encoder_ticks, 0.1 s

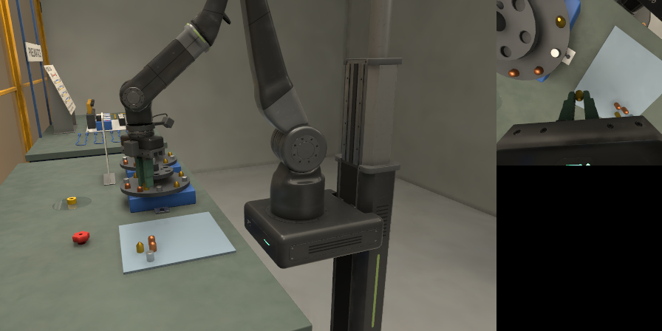R joints 9 26 104 1 50 -45, 435 -122 114, 0 1 -100, -59 81 1, 15. Torso joints 480. Base. Camera 503 847 417, -33 -90 -27, -94 34 -2
2148,2347,3229,2055,2615,1536,15,480,0,0,2048

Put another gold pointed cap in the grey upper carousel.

2228,2353,3187,2047,2652,1479,8,480,0,0,2048
